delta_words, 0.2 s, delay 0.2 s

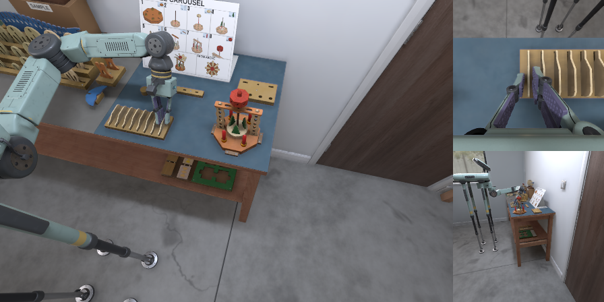R -224 648 520, -11 90 -43, -97 0 25, 15. Base. Camera 1541, 0 86 51, 100 0 0

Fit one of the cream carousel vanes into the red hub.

R right 0 ccw 1 close 15
